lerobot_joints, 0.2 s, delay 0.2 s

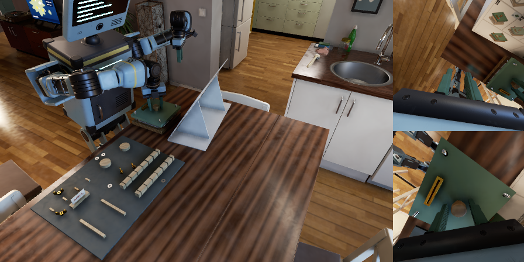R joints 119 6 -100 100 -73 80 -53, 360 45 79, 0 0 -100, 60 80 0, 46. L joints 119 72 -71 126 118 -115 -93, 290 334 216, 1 -1 -100, 44 -90 1, 29. Torso joints 507. Base. Camera 1154 -691 780, -46 63 -63, 81 59 0
{"right_j1.pos": 118.9, "right_j2.pos": 6.4, "right_j3.pos": -99.6, "right_j4.pos": 99.5, "right_j5.pos": -72.6, "right_j6.pos": 79.9, "right_j7.pos": -53.2, "right_grip.pos": 41, "left_j1.pos": 118.5, "left_j2.pos": 72.1, "left_j3.pos": -70.5, "left_j4.pos": 125.7, "left_j5.pos": 117.9, "left_j6.pos": -114.8, "left_j7.pos": -92.8, "left_grip.pos": 26, "t1.pos": 507.0, "forward.pos": 0.0, "left.pos": 0.0, "turn_left.pos": 0.0}

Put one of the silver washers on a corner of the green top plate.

{"right_j1.pos": 120.9, "right_j2.pos": 8.6, "right_j3.pos": -97.6, "right_j4.pos": 100.6, "right_j5.pos": -70.5, "right_j6.pos": 82.1, "right_j7.pos": -53.5, "right_grip.pos": 41, "left_j1.pos": 118.6, "left_j2.pos": 72.0, "left_j3.pos": -70.5, "left_j4.pos": 125.7, "left_j5.pos": 117.9, "left_j6.pos": -114.8, "left_j7.pos": -92.7, "left_grip.pos": 26, "t1.pos": 507.0, "forward.pos": 0.0, "left.pos": 0.1, "turn_left.pos": 0.0}
